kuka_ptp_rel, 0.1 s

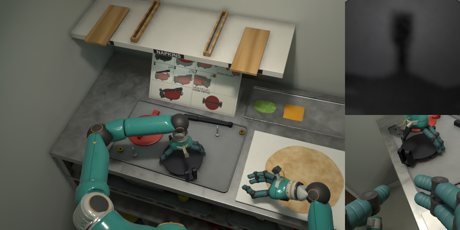R joints 59 47 -20 96 115 -82 56, 457 -68 194, -15 87 -47, 97 5 -23, 28, tips 0 -23 145, 12 22 147, -12 22 147. L joints 71 63 -56 98 84 -92 12, 481 258 19, -1 0 -100, -80 60 1, 126, tips 0 91 135, 12 -90 136, -12 -91 136. Torso joints 474. Base. Camera -139 -324 1374, 45 44 -78, 63 -77 -7

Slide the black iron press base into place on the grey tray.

R: GRIP(28.1)
L: PTP_REL {A1 0.01, A2 0.15, A3 0.03, A4 -0.60, A5 0.10, A6 0.21, A7 -5.25}
L: SET_thumb({thumb_x 0.0, thumb_y -1.6, thumb_z 0.8})
L: SET_index({index_x 0.0, index_y 2.0, index_z 1.0})
L: SET_middle({middle_x 0.0, middle_y 1.3, middle_z 0.3})
